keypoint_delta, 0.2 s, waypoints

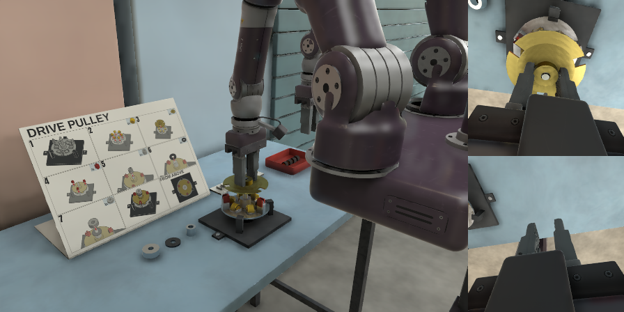R 211 308 1008, -1 100 0, 67 1 74, 25. L 30 381 834, 1 100 -1, 68 0 73, 34. Base. Camera 1344, 0 36 93, 100 0 0

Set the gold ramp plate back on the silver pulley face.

R500500500 L500514500476500476521500525 B500500500
